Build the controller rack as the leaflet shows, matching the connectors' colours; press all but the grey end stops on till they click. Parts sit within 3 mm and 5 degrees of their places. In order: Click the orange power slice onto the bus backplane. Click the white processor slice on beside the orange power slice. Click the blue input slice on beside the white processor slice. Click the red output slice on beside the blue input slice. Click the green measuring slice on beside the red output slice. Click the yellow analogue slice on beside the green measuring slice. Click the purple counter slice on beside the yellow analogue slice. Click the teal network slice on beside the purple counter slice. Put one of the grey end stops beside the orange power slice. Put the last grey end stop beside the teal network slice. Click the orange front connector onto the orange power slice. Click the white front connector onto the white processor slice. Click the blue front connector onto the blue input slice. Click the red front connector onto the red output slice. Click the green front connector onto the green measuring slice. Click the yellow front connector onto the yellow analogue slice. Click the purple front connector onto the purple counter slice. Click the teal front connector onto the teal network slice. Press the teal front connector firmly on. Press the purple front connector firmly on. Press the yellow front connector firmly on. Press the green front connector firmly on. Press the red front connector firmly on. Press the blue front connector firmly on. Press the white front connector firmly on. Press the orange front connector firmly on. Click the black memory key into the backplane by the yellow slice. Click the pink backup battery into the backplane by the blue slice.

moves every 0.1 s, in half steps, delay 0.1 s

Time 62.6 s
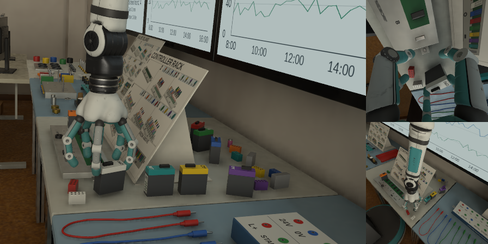C514 R462580476500600500565500424097t500447647i550484647m535547647r465546647l449484647e463416475

R500476502m490498499r510497499
Rm490497499
R498498500m489497499r511497499
Rm489496499r511496499
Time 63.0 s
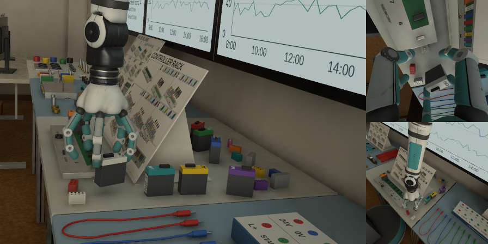C514 R463577476500600500565500424096t500447647i550484647m535546647r465546647l449484647e463412476

Rm488496499r512496499
Rm488495499r513495499
R496492506500496500500m487495499r513495498
R494478516500486500500m486494499
R490472530500470500500m486495498r514495498
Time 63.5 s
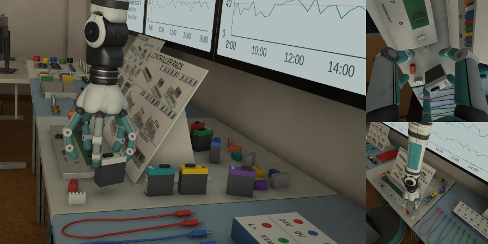C514 R462576476500600500566500425095t500447647i550484647m535545647r466545647l449484647e463412476

R483474544500454498500m485495498
R477482558500440500500r515496498
R477488564500430500500m484496498
R475492566500428500500r516496498
